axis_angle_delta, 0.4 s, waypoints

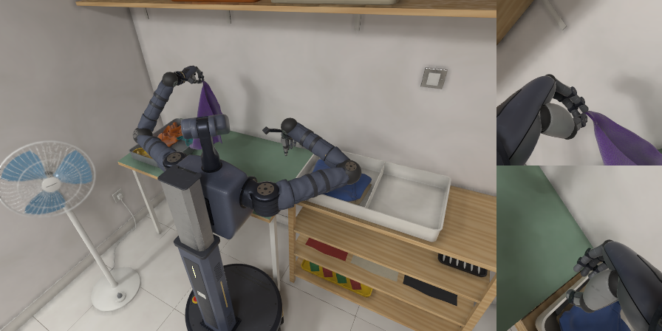R 480 -89 1003, 0 0 -100, 87 49 0, 32, tips 15 24 124, 21 70 125, 4 70 125, -12 71 121, -28 72 109. L 541 443 1260, 64 4 -77, -77 -9 -64, 0, tips 15 -42 122, 23 -56 125, 6 -50 123, -10 -43 56, -22 -42 51. Base. Camera -640 -687 1880, 64 48 -60, 54 -84 -9

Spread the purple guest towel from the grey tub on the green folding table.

right position: 0.0 0.0 0.0; gripper: 3.2; thumb: 0.0 -0.1 0.0; index: 0.0 0.0 0.0; middle: 0.0 0.1 0.0; ring: -0.1 0.0 0.1; little: 0.0 0.0 0.0
left position: 1.8 -5.7 0.1; rotation: 0.18 -0.22 -0.96 3.3; thumb: 0.1 -0.6 -0.2; index: -0.1 0.5 -0.2; middle: 0.0 0.1 -0.1; ring: 0.0 0.0 0.0; little: 0.1 0.0 0.0
base: 0.0 0.0 0.0
